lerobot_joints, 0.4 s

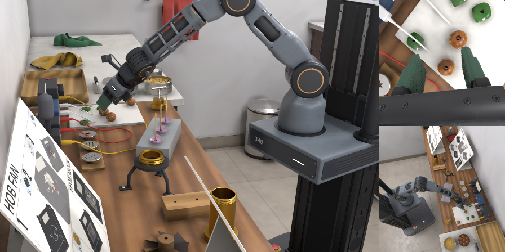R joints 34 39 93 125 -18 73, 535 -384 78, 34 -54 -77, -85 -52 -1, 55. Torso joints 484. Base. Camera 1089 912 576, -52 -77 -38, -84 55 3
{"j1.pos": 34.5, "j2.pos": 38.7, "j3.pos": 93.3, "j4.pos": 124.9, "j5.pos": -18.0, "j6.pos": 73.1, "grip.pos": 59, "t1.pos": 484.2, "forward.pos": 0.0, "left.pos": 0.0, "turn_left.pos": 0.0}

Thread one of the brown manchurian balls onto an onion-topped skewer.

{"j1.pos": 34.3, "j2.pos": 42.0, "j3.pos": 94.0, "j4.pos": 113.6, "j5.pos": -16.3, "j6.pos": 85.0, "grip.pos": 56, "t1.pos": 484.2, "forward.pos": 0.0, "left.pos": 0.0, "turn_left.pos": 0.0}
